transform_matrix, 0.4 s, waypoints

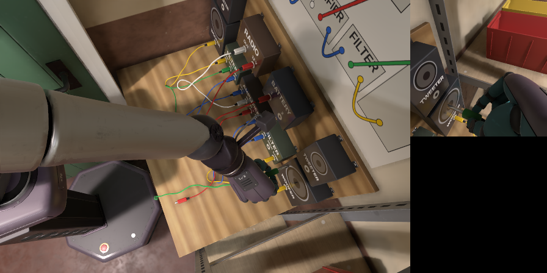R 596 -209 314, 55 10 -83, 8 -99 -7, 2, tips 17 35 124, 16 58 126, 7 45 63, -10 43 56, -22 42 51. Base. Camera 404 -233 892, 15 27 -95, 92 -38 4
matrix: 0.828 0.077 0.555 0.596 0.025 -0.995 0.100 -0.209 0.559 -0.070 -0.826 0.314; gripper: 0.002; thumb: 0.017 0.035 0.124; index: 0.016 0.058 0.126; middle: 0.007 0.045 0.063; ring: -0.010 0.043 0.056; little: -0.022 0.042 0.051
base: 0.000 0.000 0.000

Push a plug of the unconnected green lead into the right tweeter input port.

matrix: 0.828 0.062 0.557 0.602 0.044 -0.998 0.046 -0.228 0.559 -0.014 -0.829 0.364; gripper: 0.000; thumb: 0.018 0.045 0.121; index: 0.017 0.049 0.123; ring: -0.011 0.043 0.056
